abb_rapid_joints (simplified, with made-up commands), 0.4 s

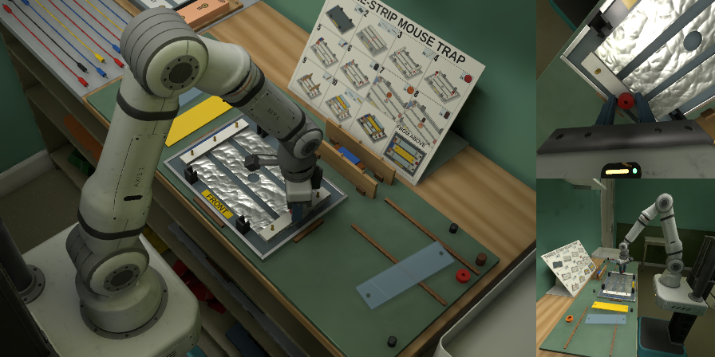R joints 8 18 130 0 32 -152, 443 -52 58, 0 0 -100, 57 82 0, 32. Torso joints 486. Base. Camera -121 -663 1181, 39 49 -78, 77 -63 -1
MoveAbsJ [7.7,17.9,130.2,-0.3,32.0,-152.4], v10, fine, tool0;
g_MoveTo 32.5;
Set_torso [486.1];
Set_base [0.0,0.0,0.0];

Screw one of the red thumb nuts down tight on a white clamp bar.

MoveAbsJ [7.6,18.0,130.0,-0.2,32.4,-164.1], v10, fine, tool0;
Set_base [-0.1,0.0,0.0];
